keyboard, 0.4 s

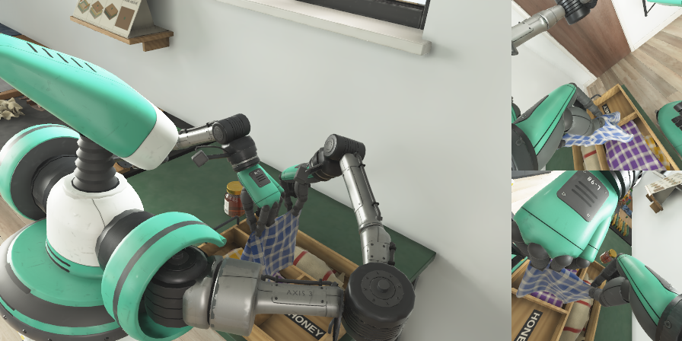R 112 625 866, 1 100 1, -68 0 73, 0, tips 14 37 125, 16 52 126, 7 45 63, -10 43 56, -22 42 51. L 31 625 784, -1 100 -1, -71 0 70, 0, tips 15 -38 125, 16 -53 126, 6 -45 63, -10 -43 56, -22 -42 51. Base. Camera 888, 2 52 85, 100 -5 0

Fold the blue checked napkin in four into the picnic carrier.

R> d4 f3 s4 L> d4 f2 s4
